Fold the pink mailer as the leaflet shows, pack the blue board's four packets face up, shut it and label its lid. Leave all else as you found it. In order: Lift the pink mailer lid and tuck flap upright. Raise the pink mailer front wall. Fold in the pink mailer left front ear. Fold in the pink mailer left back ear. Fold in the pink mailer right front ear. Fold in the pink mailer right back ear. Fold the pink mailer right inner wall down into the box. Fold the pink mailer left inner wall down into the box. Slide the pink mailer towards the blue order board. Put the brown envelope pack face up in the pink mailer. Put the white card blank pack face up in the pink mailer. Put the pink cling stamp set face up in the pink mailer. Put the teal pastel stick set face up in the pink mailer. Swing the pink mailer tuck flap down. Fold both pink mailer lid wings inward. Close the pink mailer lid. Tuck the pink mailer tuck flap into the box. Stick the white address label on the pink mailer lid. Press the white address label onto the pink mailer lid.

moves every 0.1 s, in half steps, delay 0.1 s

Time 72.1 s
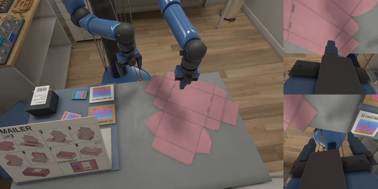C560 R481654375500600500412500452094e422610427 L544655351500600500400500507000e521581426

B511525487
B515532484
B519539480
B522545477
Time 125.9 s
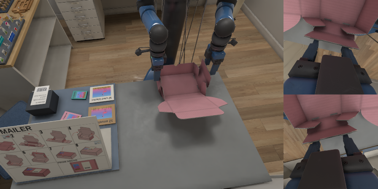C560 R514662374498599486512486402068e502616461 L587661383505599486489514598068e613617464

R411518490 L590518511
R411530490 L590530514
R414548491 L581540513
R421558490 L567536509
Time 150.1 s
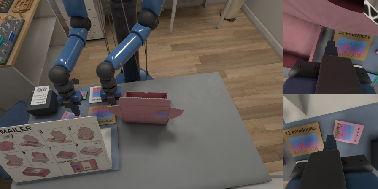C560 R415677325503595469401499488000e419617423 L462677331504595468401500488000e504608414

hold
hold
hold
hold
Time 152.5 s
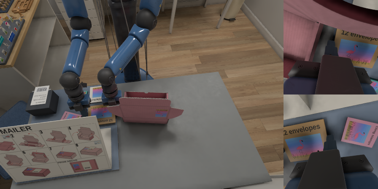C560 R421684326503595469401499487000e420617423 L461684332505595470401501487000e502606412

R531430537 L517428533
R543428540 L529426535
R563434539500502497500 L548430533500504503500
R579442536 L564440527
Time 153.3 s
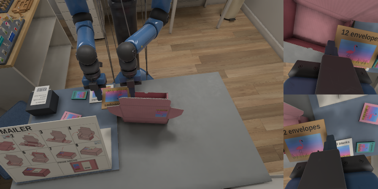C560 R447661339501595469400498491000e420617433 L487661343504595470400501491000e519615431

R608506504500508497500 L595508492498510501500
R605514501502508496500 L591516484498510501500
R596520496501510494500 L581520479500512503500
R583522491499510496500 L569522477500512503500
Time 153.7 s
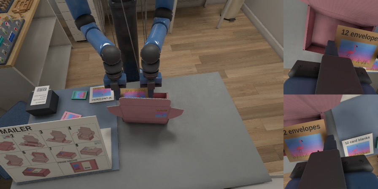C560 R469663340499595469400498499000e425617425 L509663340501595469400501499000e524617436

R567520486499508496500 L553520477500510500500
R548516486499506496500 L535518479500506500500
R528508493 L514510489500504503500
hold
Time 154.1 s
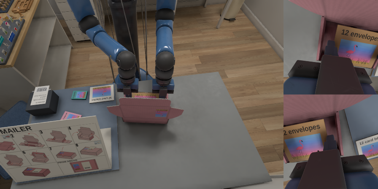C560 R480668337497595469400498505000e432615418 L520668335500595469400501505000e526616433

R507496499
hold
hold
L494500499
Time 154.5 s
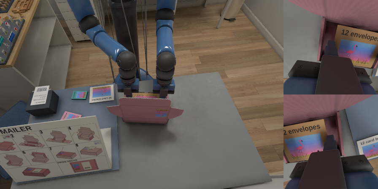C560 R480668337497595469400499505000e432615418 L520668335499595469400501505000e526616433

R507506496500500497500 L495508497
R507520496 L493524495500502503500
R506540495500502497500 L493542495
R506558498 L493560498
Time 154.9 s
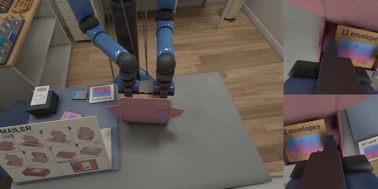C560 R480672337497595469400498506000e432615418 L520672334499595469400501506000e526616432

R507564499 L493564501
R507558499 L494560502
R507544499 L494548502
R507530499 L493532501
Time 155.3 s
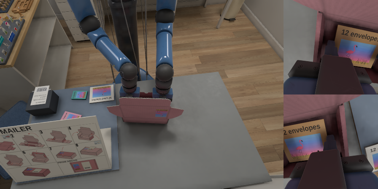C560 R480686337496595470400498506000e433615416 L520685334499595469400501506000e526616431

R504516499 L496518501
R500504497 L501508502
R494500499 L506500501
R487500500 L511500501
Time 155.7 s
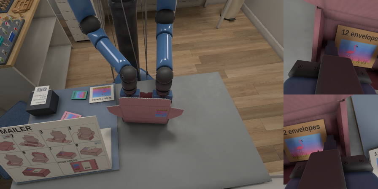C560 R480689337497595469400499506000e434615416 L521689334498595469400500506000e526616430

R487498500 L512498498
hold
hold
L501500502
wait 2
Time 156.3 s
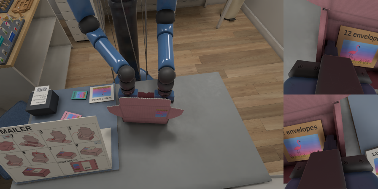C560 R478689337498595469400500506000e432615417 L522689334498595469400500506000e526616430

R500476500 L500474500
R500448500 L500446500
R501428502 L498428501
R497420503503498500500 L498422501
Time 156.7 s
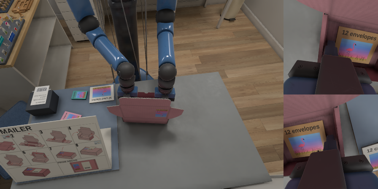C560 R478681337498595469400500506000e431615418 L522681334498595469400500506000e526616431

R475432510513494503500 L498444501
R448456522522490505500 L499470498
R427482540525490505500 L499482498
R413502554524490504500 L499480498
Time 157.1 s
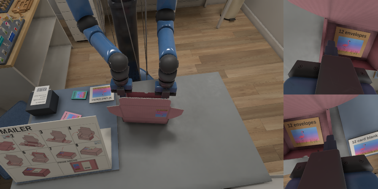C560 R470668341498598480400498500000e429616419 L522670334498595469400500506000e526616432

R405516564520490502500 L498480501
R401524569517490502500 L498478501
R409530565513492500500 L501478502
R421534558512492498500 L501480502
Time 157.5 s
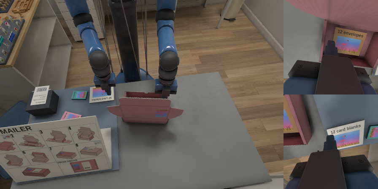C560 R449672355498600494400498492000e421617430 L522665334498595469400500506000e526616432

R436534548509492498500 L502484499
R453530534506494498500 L500490497
R476518518 L500494500
L500498500
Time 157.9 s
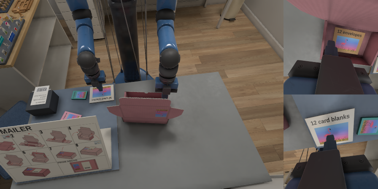C560 R437679365501600500401501487000e418617442 L522662334498595469400500506000e526616431

hold
R500498500
R500502500
R498520501
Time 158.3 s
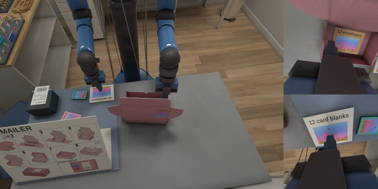C560 R437679365500600500401500487000e418617442 L522662334498595469400500506000e526616431

R498536501
R498536501
R503528500
R517514502
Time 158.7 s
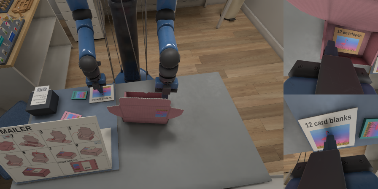C560 R436686365500600500401500487000e418617442 L522662334498595469400500506000e526616431

R532506504
R538506508
R535506507
R521506503
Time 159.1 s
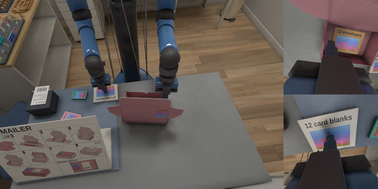C560 R443687366500600500401500487000e417617441 L522662334498595469400500506000e526616431

hold
hold
R504506502
R504504502
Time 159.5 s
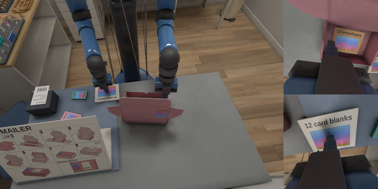C560 R444687366500600500401500487000e417617440 L522662334498595469400500506000e526616431

R504490502
R501476502 L497500505
R489472499 L475500529504494502500
R477480498500502500500 L448502553511488504500
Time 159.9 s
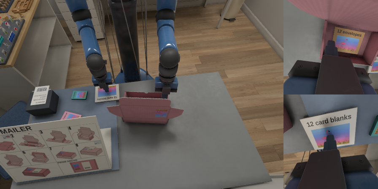C560 R444683366500600500401500487000e417617441 L521662335498595469400500505000e526616432

R468484496 L429506564512486505500
R464486491498502501500 L417512566512486505500
R461490488 L407520564514488504500
R460490486 L402526560514490504500
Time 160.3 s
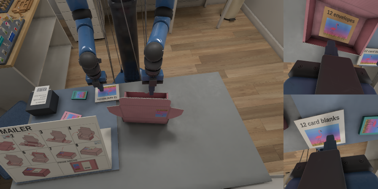C560 R437680364500600499401500489000e418617442 L505664350498598478400496494000e525617438

R460492486 L398532556515492503500
R460494486 L397536552517492502500
R461496488 L400536542516494500500
R464500488500498500500 L407536533516498500500
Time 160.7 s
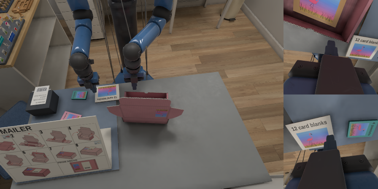C560 R428678361500600499401500489000e419617441 L483672362498599490401497487000e523617439

R471502493 L424534519514500498500
R478504495502498499500 L443528506513502497500
R489502496 L469516500
L492504499
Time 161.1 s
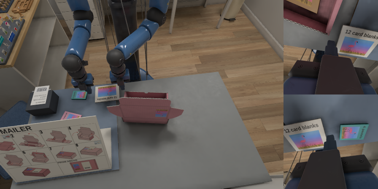C560 R422679360501600500401501487000e420617440 L467679365501600499401501487000e515615431

hold
L501498502
hold
R498500501
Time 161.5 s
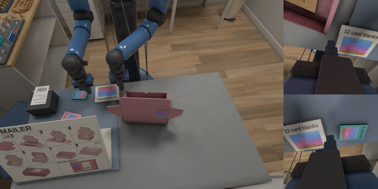C560 R422679360501600500401501487000e420617440 L467679366500600500401500487000e514615430

R500512500 L497512500
R503530500500498500500 L497530500500498500500
R504540499 L496540501
R504538499 L496538501
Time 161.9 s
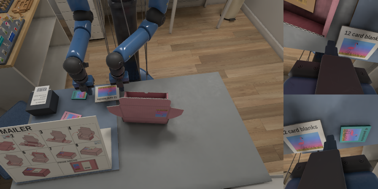C560 R422683360501600500401501486000e420617439 L467683366500600500401500487000e514615429

R506528501 L494526499
R508514504 L490514498
R513504503 L487504497
R515502503 L486500499
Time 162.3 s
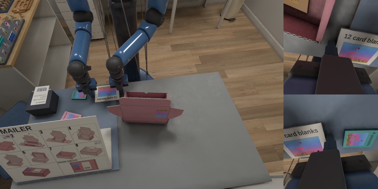C560 R424689360501600500401501486000e420617439 L465689365500600500401500486000e513614428

R513500503 L487500500
R510498502500500500500
R508494504 L492494499
R507486502 L492484499
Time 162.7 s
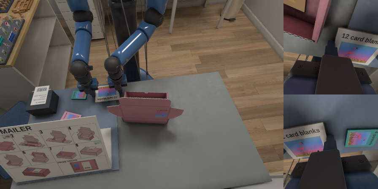C560 R425688360499600500401499487000e419617439 L464688365501600500401501486000e511614427

R509466498 L493464495
R514444491 L498442488
R524430488 L507426481500502503500
R538424484500502497500 L522420476
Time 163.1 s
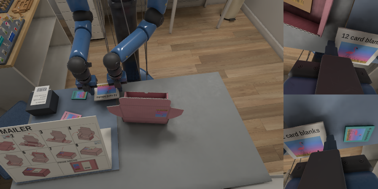C560 R426679359499600500401499487000e419617439 L465680364502600500401502487000e512614428

R557430481500504497500 L542428473501504504500
R577440480500504497500 L561440470501506504500
R591458479501506494500 L575458469500508503500
R599476478501508494500 L586476465500508503500
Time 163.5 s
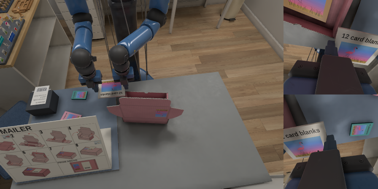C560 R439666355498600500401498490000e420617433 L477666358502600500401502490000e515614427

R600492477500508497500 L586490463500508503500
R602502475500508497500 L586500460500510503500
R599508472499510496500 L584508457500512503500
R597512466498510494500 L583514452500512503500
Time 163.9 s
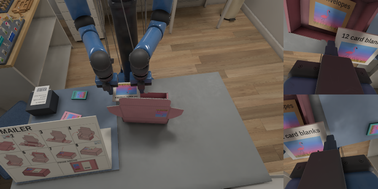C560 R459665349498600501400498497000e425616422 L498665350501600500400501497000e520615426

R590514462498508494500 L576514450500510503500
R580512459499508496500 L566514451500510503500
R569508461499508496500 L551510452498508501500
R553506467 L536506459500506500500
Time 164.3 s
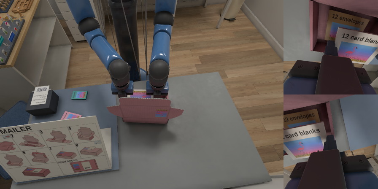C560 R476668341498600500400498504000e434613410 L515668339501600500400501505000e523613419

R535502476499502496500 L520504473
R519496489 L504500489
hold
hold
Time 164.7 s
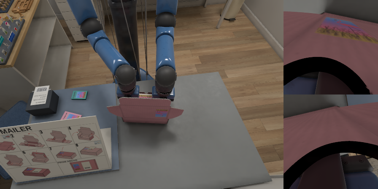C560 R481669337498600501400498507000e439610404 L520669334502600500400502506000e524611414

hold
R509498498
hold
R509510498 L493512501
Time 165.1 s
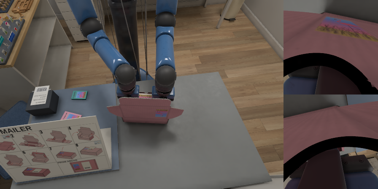C560 R481669337498600500400498507000e439610404 L520669334502600500400502506000e524611414

R509526498 L493528501
R507540499 L493542501
R507548499 L493550501
R509552498 L493554501
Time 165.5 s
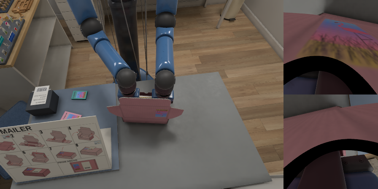C560 R481677337498600501400498506000e439610404 L520676334502600500400502506000e524611413

R507550496 L493552501
R507538496 L493542501
R507526499 L493528501
R504512499 L496514501
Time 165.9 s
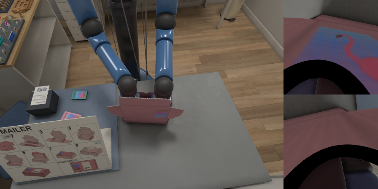C560 R481687337498600501400498506000e440610402 L520687334502600500400502506000e524610412

R499502498 L501504502
R494500499 L507500499
R487498500 L513500500500500503500
R490498500 L510500500
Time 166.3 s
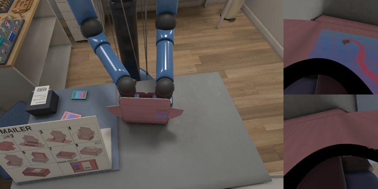C560 R480688337500600500400500506000e439610402 L521688334501600500400501507000e525610411

hold
hold
R497474500 L500474500
R500448500 L500446500
